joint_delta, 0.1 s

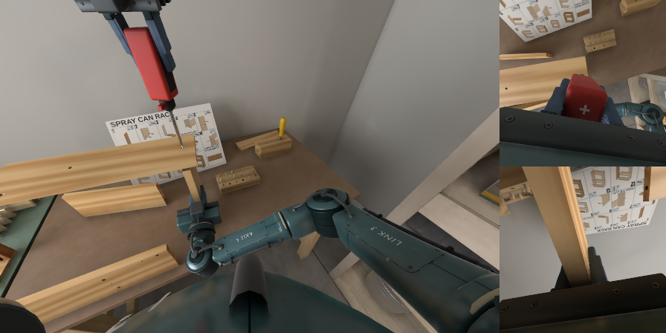R joints 61 -7 -113 88 -30 -89 -73, 452 164 160, 96 29 1, -29 96 -1, 18. L joints 138 36 -101 88 -63 98 -133, 456 168 510, 26 -3 -96, -9 -100 1, 42. Torso joints 415. Base. Head 0 42. Camera 112 0 570, 74 0 -67, 0 -100 0

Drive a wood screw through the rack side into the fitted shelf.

R494501501493499506515482 L491508498517494489506490 B500500500
